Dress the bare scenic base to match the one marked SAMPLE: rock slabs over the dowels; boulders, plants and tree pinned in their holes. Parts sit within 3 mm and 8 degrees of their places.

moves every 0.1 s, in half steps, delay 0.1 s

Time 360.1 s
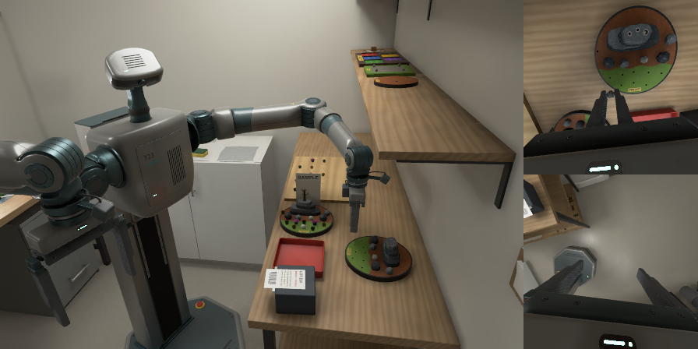C526 R415618372500600500444500417128e330546380 L567680495499600501480501402018e543597575

L492528438
L496528466
L497518486
hold
hold
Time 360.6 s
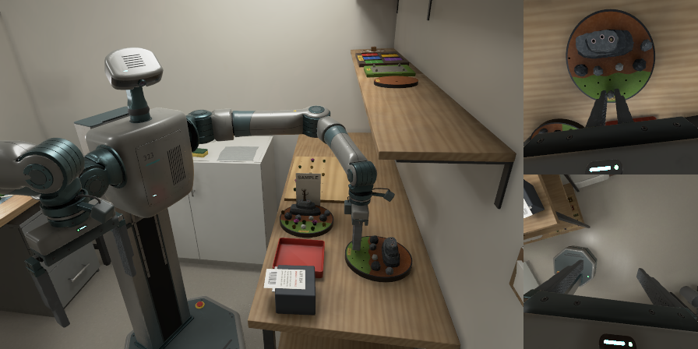C526 R415618372500600500444500417128e330546380 L566686481500600500480500402018e543601562

hold
hold
L501500504
L501502504
L501506504
L500508502
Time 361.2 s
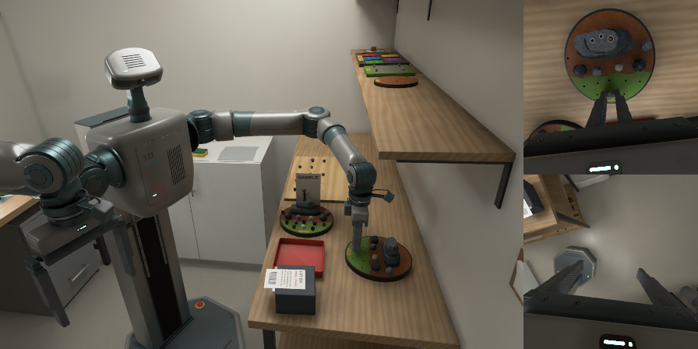C526 R415618372500600500444500417128e330546380 L566686481500600500480500402018e543601562

L500510502
L498510502
L498510502
L498510502
hold
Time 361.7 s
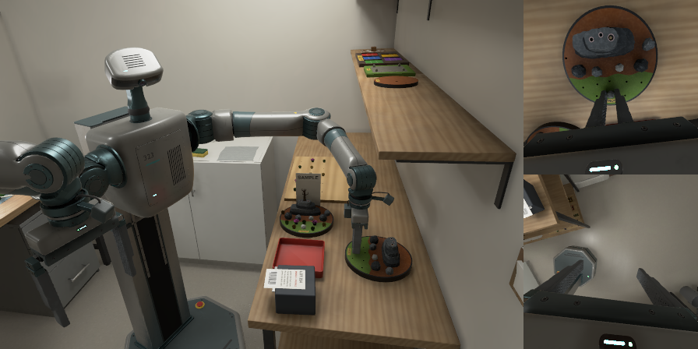C526 R415618372500600500444500417128e330546380 L566689481500600500480500402018e543603561

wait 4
L500502500
hold
L498498502
hold
hold
hold
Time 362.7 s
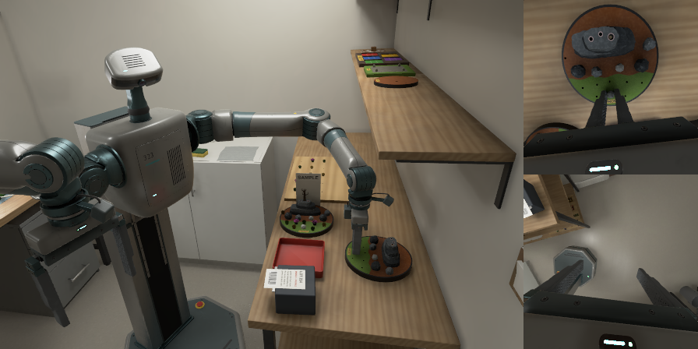C526 R415618372500600500444500417128e330546380 L566689481500600500480500402018e543603561

hold
hold
L500498500500500498510
L500496500500500498505
L500484500
L499468504
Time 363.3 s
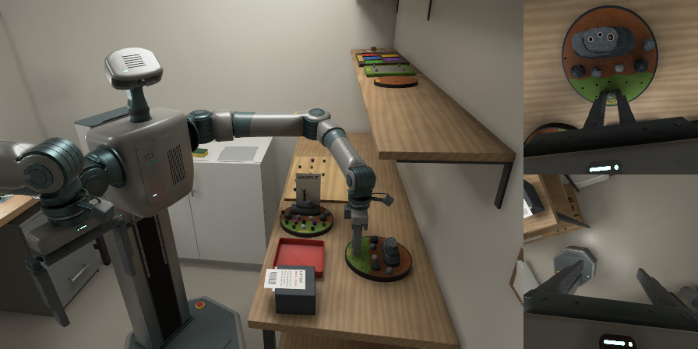C526 R415618372500600500444500417128e330546380 L566689481500600500480500402023e543603561

L503448516
L508436533
L521434567
L529442602
L533454632e490478610
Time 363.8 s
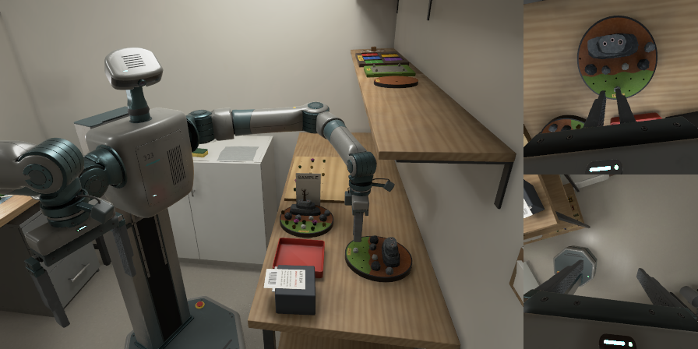C526 R415618371500600500444500417128e330546380 L568678488501600500480500402023e543598567

L532466647e484482619
L527476654500498500500e475486627
L519482657500496500500
L510486659
L501488658500496502503
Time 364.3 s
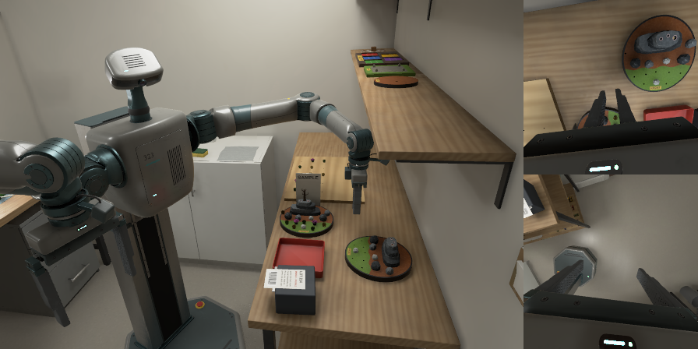C526 R415618372500600500444500417128e330546380 L574672519501600500481500402023e539595593

L491490658500496502500
L481490658
L470488656502496500500
L460488654502496500500
L449488650502494500500
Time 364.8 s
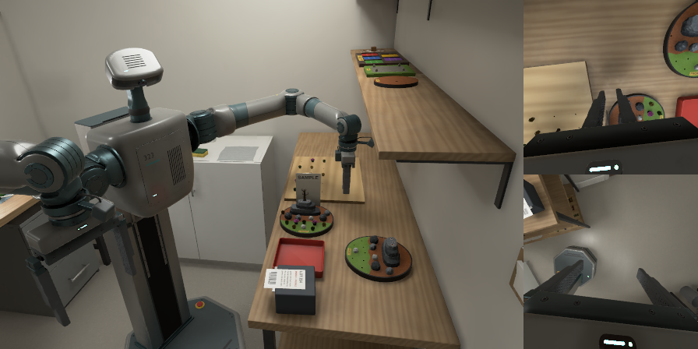C526 R415618372500600500444500417128e330546380 L571670552501600499484499401026e527597621

L438490646500494502503
L429490642
L420490637500496502500
L411492633
L404494626502496500500e372524587
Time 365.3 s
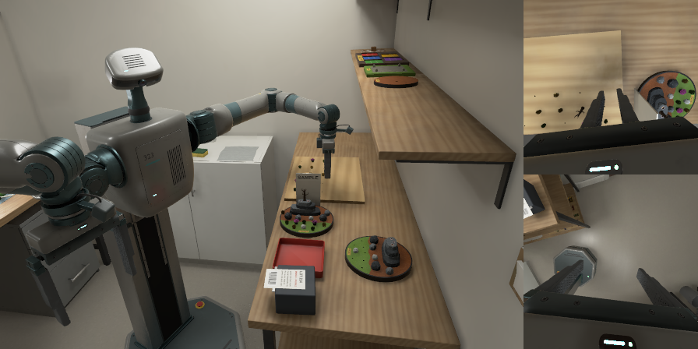C526 R415618372500600500444500417128e330546380 L558668582500600499487499401029e505600646

L397504621e368530578
L395516613e363532571
L397536601500498502500e365528560
L406556585e380520545
L428568562500498502500e412512529
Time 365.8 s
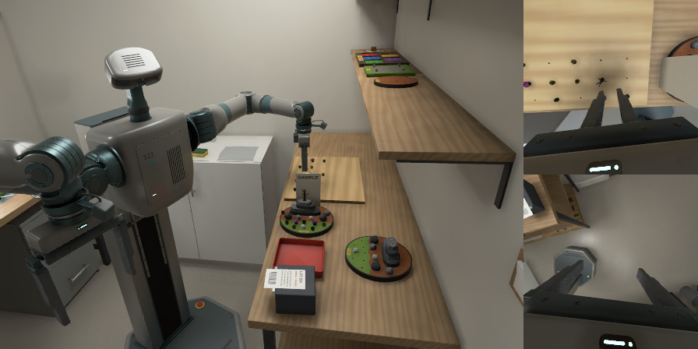C526 R415618372500600500444500417128e331546380 L537672607501600500489500401029e476605663

L451572540e442508517
L473562521e473506507
L485546509
L494524503
hold
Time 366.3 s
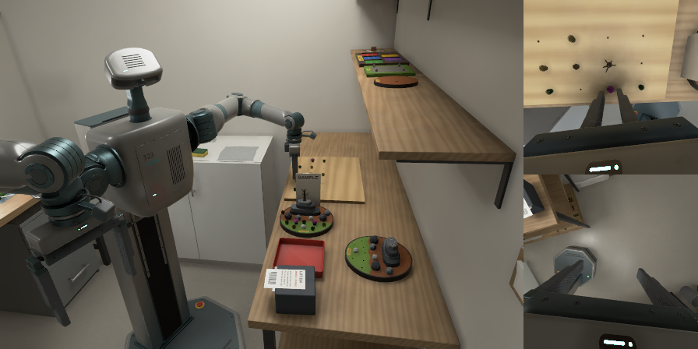C526 R415618372500600500444500417128e331546380 L528685614500600500490500401029e463608667

hold
hold
L498500500
hold
L500502500
L502508500
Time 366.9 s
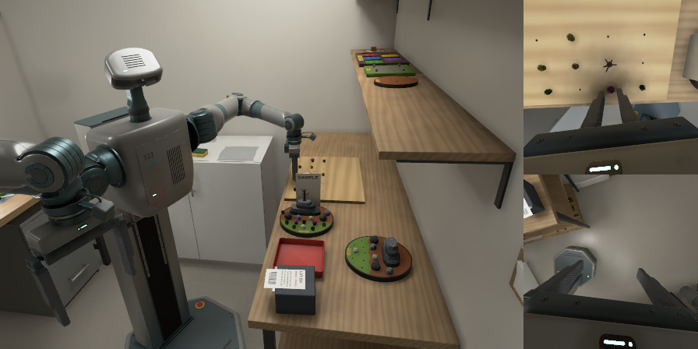C526 R415618372500600500444500417128e331546380 L528686614500600500490500401029e463608668

L504516499500500500497
L506522499
L506520499
L506516499
hold
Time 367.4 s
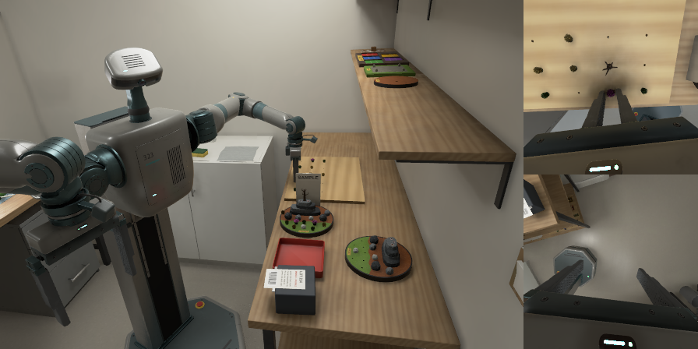C526 R415618372500600500444500417128e331546380 L530689614500600500490500401026e465607667

L500504500
L498502500500500500497
L498500500500500500496
L498500500500500500497
hold
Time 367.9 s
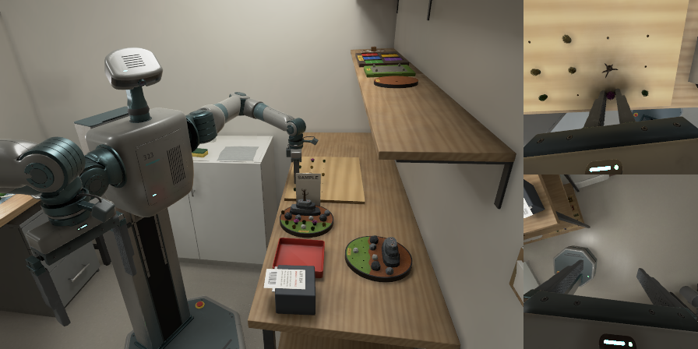C526 R415618372500600500444500417128e331546380 L530691613500600500490500401022e466607667

L498498500500500500497
hold
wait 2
L498496500
L498494500
L498488500
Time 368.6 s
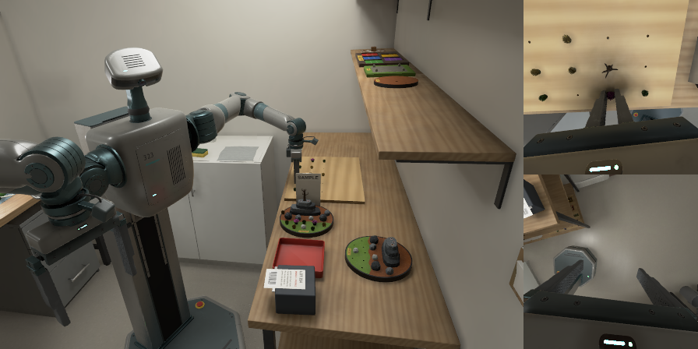C526 R415618372500600500444500417128e331546380 L530691613500600500490500401019e466607667

L498484500
L500470500
L502452498e498502500
L510430490e511502496
L526408477e533502490
